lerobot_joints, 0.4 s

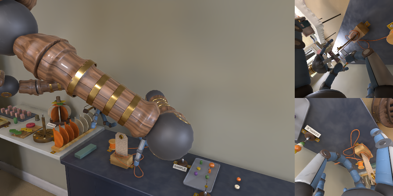R joints 76 62 -108 109 58 -65 -55, 622 -320 141, 24 21 -95, -10 98 19, 0, tips 0 -6 164, 115 0 177, 0 8 165, -115 0 177. L joints 30 41 -75 84 86 -71 -54, 626 -127 200, -20 -76 -63, -5 64 -76, 18, tips 0 19 163, 146 0 157, 0 -19 163, -146 0 158. Torso joints 521. Base. Camera -229 -818 746, 80 49 -35, 53 -85 3
{"right_j1.pos": 76.3, "right_j2.pos": 62.0, "right_j3.pos": -108.2, "right_j4.pos": 109.4, "right_j5.pos": 57.8, "right_j6.pos": -65.2, "right_j7.pos": -55.1, "right_grip.pos": 0, "right_thumb_x.pos": 0.0, "right_thumb_y.pos": -5.7, "right_thumb_z.pos": 164.4, "right_index_x.pos": 115.4, "right_index_y.pos": 0.0, "right_index_z.pos": 176.9, "right_middle_x.pos": 0.0, "right_middle_y.pos": 8.0, "right_middle_z.pos": 164.6, "right_ring_x.pos": -115.5, "right_ring_y.pos": 0.0, "right_ring_z.pos": 176.8, "left_j1.pos": 30.4, "left_j2.pos": 41.4, "left_j3.pos": -74.9, "left_j4.pos": 84.4, "left_j5.pos": 85.6, "left_j6.pos": -70.7, "left_j7.pos": -53.7, "left_grip.pos": 9, "left_thumb_x.pos": 0.0, "left_thumb_y.pos": 18.7, "left_thumb_z.pos": 163.0, "left_index_x.pos": 146.4, "left_index_y.pos": 0.0, "left_index_z.pos": 157.0, "left_middle_x.pos": 0.1, "left_middle_y.pos": -18.7, "left_middle_z.pos": 162.8, "left_ring_x.pos": -145.9, "left_ring_y.pos": 0.0, "left_ring_z.pos": 157.6, "t1.pos": 521.2, "forward.pos": 0.0, "left.pos": 0.0, "turn_left.pos": 0.0}

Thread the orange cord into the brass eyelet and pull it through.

{"right_j1.pos": 85.9, "right_j2.pos": 58.2, "right_j3.pos": -113.0, "right_j4.pos": 115.9, "right_j5.pos": 62.9, "right_j6.pos": -61.4, "right_j7.pos": -58.0, "right_grip.pos": 0, "right_thumb_x.pos": 0.0, "right_thumb_y.pos": 13.2, "right_thumb_z.pos": 146.4, "right_index_x.pos": 116.0, "right_index_y.pos": 0.0, "right_index_z.pos": 177.2, "right_middle_x.pos": 0.0, "right_middle_y.pos": -19.9, "right_middle_z.pos": 138.7, "right_ring_x.pos": -116.0, "right_ring_y.pos": 0.0, "right_ring_z.pos": 177.3, "left_j1.pos": 30.1, "left_j2.pos": 41.3, "left_j3.pos": -74.7, "left_j4.pos": 84.1, "left_j5.pos": 85.3, "left_j6.pos": -70.2, "left_j7.pos": -53.7, "left_grip.pos": 9, "left_thumb_x.pos": 0.0, "left_thumb_y.pos": 18.7, "left_thumb_z.pos": 163.1, "left_index_x.pos": 146.2, "left_index_y.pos": 0.0, "left_index_z.pos": 156.8, "left_middle_x.pos": -0.3, "left_middle_y.pos": -18.9, "left_middle_z.pos": 163.0, "left_ring_x.pos": -146.7, "left_ring_y.pos": 0.0, "left_ring_z.pos": 157.4, "t1.pos": 521.2, "forward.pos": 0.1, "left.pos": 0.0, "turn_left.pos": 0.0}
